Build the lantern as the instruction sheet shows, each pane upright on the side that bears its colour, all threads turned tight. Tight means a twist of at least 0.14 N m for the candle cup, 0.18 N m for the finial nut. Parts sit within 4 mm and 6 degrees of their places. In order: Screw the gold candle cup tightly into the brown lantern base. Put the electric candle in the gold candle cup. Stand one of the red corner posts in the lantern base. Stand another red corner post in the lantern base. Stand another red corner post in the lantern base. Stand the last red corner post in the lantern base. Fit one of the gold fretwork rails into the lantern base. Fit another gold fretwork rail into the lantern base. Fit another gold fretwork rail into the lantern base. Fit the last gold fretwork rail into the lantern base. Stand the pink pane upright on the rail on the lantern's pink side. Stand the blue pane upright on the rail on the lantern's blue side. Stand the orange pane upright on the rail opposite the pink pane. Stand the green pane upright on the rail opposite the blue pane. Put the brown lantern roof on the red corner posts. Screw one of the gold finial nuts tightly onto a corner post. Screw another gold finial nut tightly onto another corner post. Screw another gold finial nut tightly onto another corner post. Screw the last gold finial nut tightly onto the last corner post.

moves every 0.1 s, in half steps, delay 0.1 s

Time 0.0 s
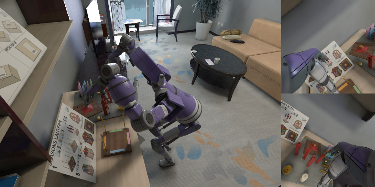C539 R447642504500600500400500492096t515488623i521606624m504606625r487607622e476638567 L436639405500600500600500508096t515512623i521394624m504394625r487393622e497645372

hold
L505504494
L517510484
L531520469
L545530455
L556536446
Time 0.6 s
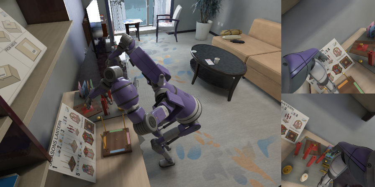C539 R447642504500600500400500492096t515488623i521606624m504606625r487607622e476638567 L441643399500600500600500508096t515512623i521394624m504394625r487393622e503650367

L562538439
L563540437
L563540437
L562540439
L563538437
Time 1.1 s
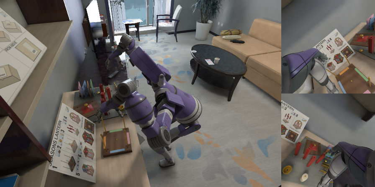C539 R447642504500600500400500492096t515488623i521606624m504606625r487607622e476638567 L458654383499600500600501508096t515512623i521394624m504394625r487393622e520663356

L562538439
L563540437
L562540439
L562540439
L562540439e587536506
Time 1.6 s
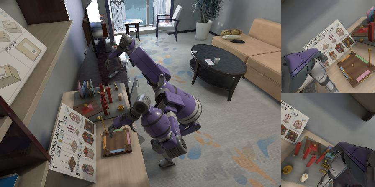C539 R447642504500600500400500492096t515488623i521606624m504606625r487607622e476638567 L475665367500600500600500508096t515512623i521394624m504394625r487393622e541675353

L561538441e588528513
L561538441
L557536444
L547530452e566514520
L532520467
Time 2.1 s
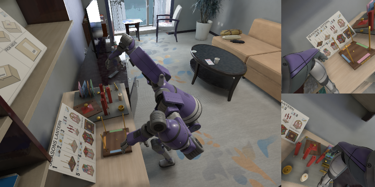C539 R447642504500600500400500492096t515488623i521606624m504606625r487607622e476638567 L489674352500600500600500508096t515512623i521394624m504394625r487393622e562681357

L518512482
hold
hold
L500498500
hold
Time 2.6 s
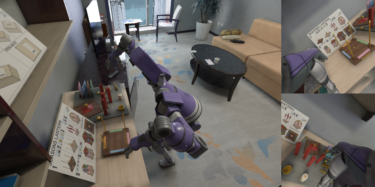C539 R447642504500600500400500492096t515488623i521606624m504606625r487607622e476638567 L492675350500600500600500508096t515512623i521394624m504394625r487393622e565681358

hold
L500498500e505488503
R500502500 L500494500e515482505
L502488501e515476505
Re502494505 L502484501e513474504
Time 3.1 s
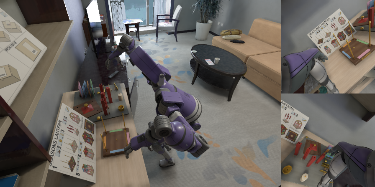C539 R447642504500600500400500492096t515488623i521606624m504606625r487607622e476638567 L492674350500600500600500508096t515512623i521394624m504394625r487393622e567678358

Re501492507 L500482500e512472504
Re501490507 L500480500e512468504
Re502488510 L500476500e513464504
Re504488511 L500474500e512464504
Re504486511 L500470500e510462503
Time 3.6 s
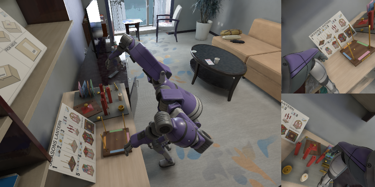C539 R447642504500600500400500492096t515488623i521606624m504606625r487607622e476635570 L492668350500600500600500508096t515512623i521394624m504394625r487393622e570669359

Re504486511 L500468500e510460503
Re504484511 L500466500e510456503
Re504482511 L500464500e508456502
R498502499e504480513 L500460500e508454502
Re504480513 L500458500e508452502
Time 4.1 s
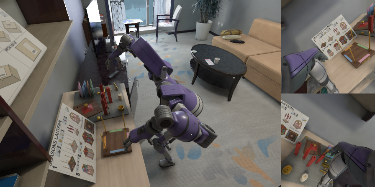C539 R447643504500600500400500492096t515488623i521606624m504606625r487607622e477630572 L492658350500600500600500508096t515512623i521394624m504394625r487393622e572658360

Re505480512 L500456500e506450501
Re505480512 L500456500e504452500
Re505480512 L500454500e503454499
Re505478512 L498452499e503452499
Re505478512 L500454500499500502500e503452499
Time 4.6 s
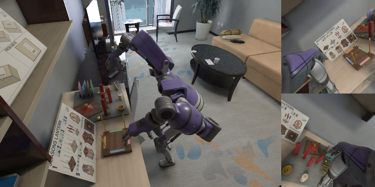C539 R447643504500600500400500492096t515488623i521606624m504606625r487607622e479625575 L492646350500600500600500508096t515512623i521394624m504394625r487393622e572645360

Re506476510 L500452500e504450500
Re506476510 L500452500e503450499
Re508476511 L500452500e503448499
Re509474509 L500452500e504450500
Re507476508 L500458500e504456500
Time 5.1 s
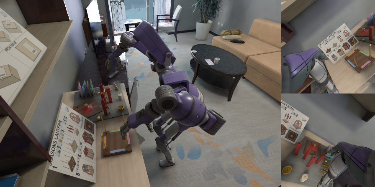C539 R447643504500600500400500492096t515488623i521606624m504606625r487607622e481618578 L492634350499600500600501508096t515512623i521394624m504394625r487393622e573632360

Re509476509 L500460500e505456498
Re512472508 L500458500e509452500
Re510474507 L500460500e507454499
Re511474505 L502462501e507454499
R500500500e513472506 L500462500e510454498
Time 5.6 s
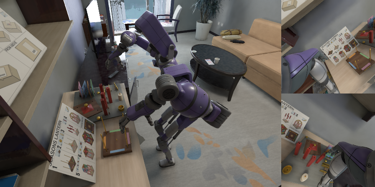C539 R447643504500600500400500492096t515488623i521606624m504606625r487607622e483611579 L492623350499600500600501508096t515512623i521394624m504394625r487393622e575619359

Re515468505 L500462500e510452498
Re518466505 L500464500e512454499
Re517468502 L500468500e512456499
Re515474501 L500472500e508462497
R500498500e513478500 L500474500e506470496
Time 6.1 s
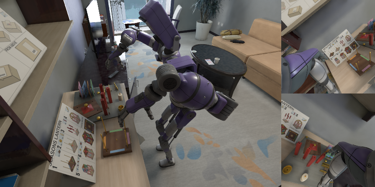C539 R447643504500600500400500492096t515488623i521606624m504606625r487607622e487603580 L492614350499600500600501508096t515512623i521394624m504394625r487393622e577608359

Re512482499 L500476500e504474497
R502498501e511486501 L500480500e504478497
Re509486500 L500484500e504480497
R500496500 L498488499e501484498
L498492499e498486499
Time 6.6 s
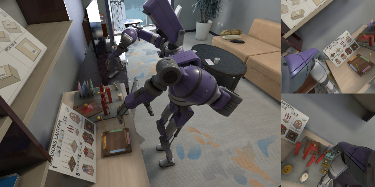C539 R447643504500600500400500492096t515488623i521606624m504606625r487607622e490599580 L492609350499600500600501508096t515512623i521394624m504394625r487393622e578602358

R500496500 L500494500500500500500e500490500
L500498500e500494500
L500498500500500500500e500496500
hold
hold
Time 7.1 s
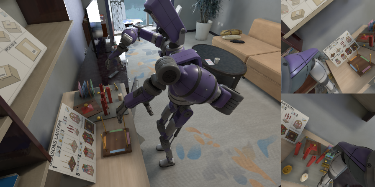C539 R447643504500600500400500492096t515488623i521606624m504606625r487607622e490599580 L492609350500600500600500508096t515512623i521394624m504394625r487393622e577600358

R500498500
hold
R503500499498500499500
R507502495494502495500
R513506488487506491500
R516508481480510486500
R524510474473514478500e503506504
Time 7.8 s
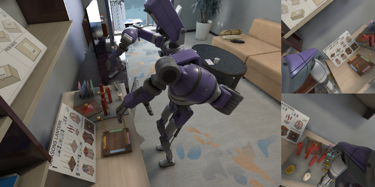C539 R449644502505600493400505495096t515488623i521606624m504606625r487607622e490600581 L492609350500600500600500508096t515512623i521394624m504394625r487393622e578600358

R531510469465518471500e504506504
R539508462459524466500e506510510
R542504456455530460500e504516509
R544494453451534451500e508514511
R547486450446540442500e510516512
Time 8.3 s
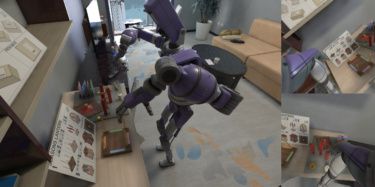C539 R459645491528586457407535509096t515488623i521606624m504606625r487607622e492603583 L492609350500600500600500508096t515512623i521394624m504394625r487393622e578600358

R547476447444546434500e511520514
R539462448444552425500e510522512
R530450453444556416500e513522513
R522438457442562406500e515522514
R505430467446562399500e516522517
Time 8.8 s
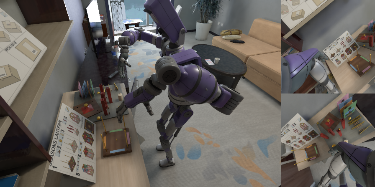C539 R470634476535526410457590510096t515488623i521606624m504606625r487607622e495608586 L492609350500600500600500508096t515512623i521394624m504394625r487393622e578600358

R491426478447562388500e517524515
R472422488447564377500
R457428501450560372500
R443434512447558364500
R428438518445556365500
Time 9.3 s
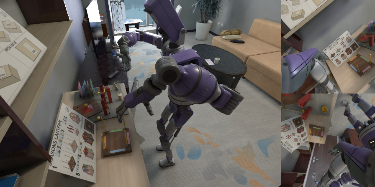C539 R461612472472474408553576462096t515488623i521606624m504606625r487607622e499614590 L492609350500600500600500508096t515512623i521394624m504394625r487393622e578600358

R419444520442554366500
R416454516443550377500
R420470511448548393500
R428488511455548403500
R436508515461546409500e484486487
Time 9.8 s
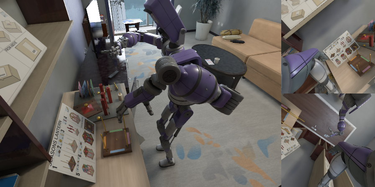C539 R438602478417504445552472419096t515488623i521606624m504606625r487607622e498613589 L492609350500600500600500508096t515512623i521394624m504394625r487393622e578600358

R446526518464544410500e484488487
R458542521470546413500e483488485
R470552523473548415500e483484485
R485562526476546419500e485484486
R497566528480546423500e487482487
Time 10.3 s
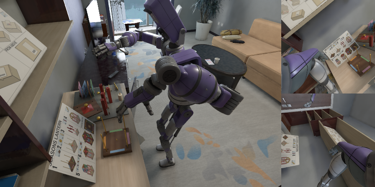C539 R427614484425559471477435428096t515488623i521606624m504606625r487607622e494610586 L492609350500600500600500508096t515512623i521394624m504394625r487393622e578600358

R510566530485548428500e487482487
R521560530489546436500e488480487
R529560532494544441500e488482487
R533552532499540448500e490484488
R535544533503538454500e492482489
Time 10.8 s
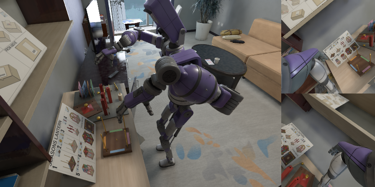C539 R433632493463592485419460458096t515488623i521606624m504606625r487607622e492605583 L492609350500600500600500508096t515512623i521394624m504394625r487393622e578601358

R538538532505536460500
R537532530506532465500
R534524526507526472500
R529518523509522478500
R524514519507518481500
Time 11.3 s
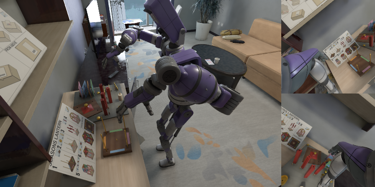C539 R443641501492600496402491483096t515488623i521606624m504606625r487607622e490603581 L492609350500600500600500508096t515512623i521394624m504394625r487393622e578600358

R518510513504514487500
R512506508504508493500
R506502505
hold
hold
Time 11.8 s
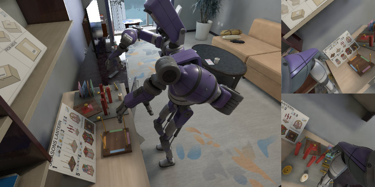C539 R447643504500600500400500492096t515488623i521606624m504606625r487607622e490602580 L492609350500600500600500508096t515512623i521394624m504394625r487393622e578600358

hold
B500501501
B500506503
B500512506
B500519510
B500525513
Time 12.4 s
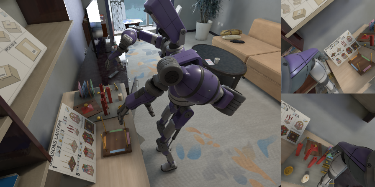C539 R447643499500600500400500490096t515488623i521606624m504606625r487607622e488602575 L494609345500600500600500509096t515512623i521394624m504394625r487393622e580600354

B500529515
B500533517
B500535519
L501500498 B500536520
B500535519
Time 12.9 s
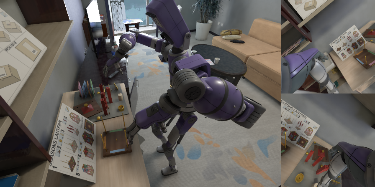C539 R448643474500600500401500484096t515488623i521606624m504606625r487607622e484602553 L505609324500600500599500516096t515512623i521394624m504394625r487393622e590600338

B500533518
B500531516
B500527514
B500523512
B500517509
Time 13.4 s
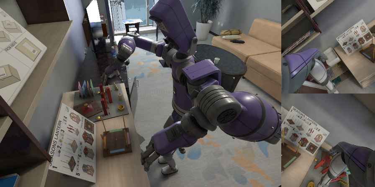C539 R450643452500600500402500478096t515488623i521606624m504606625r487607622e481602533 L515609305500600500598500521096t515512623i521394624m504394625r487393622e599600325

B500510506
hold
hold
hold
hold
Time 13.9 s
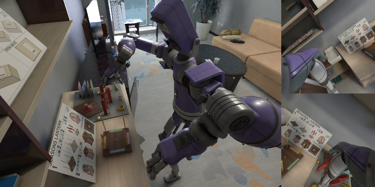C539 R450643449500600500403500477096t515488623i521606624m504606625r487607622e481602530 L517608303500600500597500522096t515512623i521394624m504394625r487393622e601600323

hold
hold
Rr500498500
Ri501500500m501500500r500475500
Ri502500500m502500500r501445484
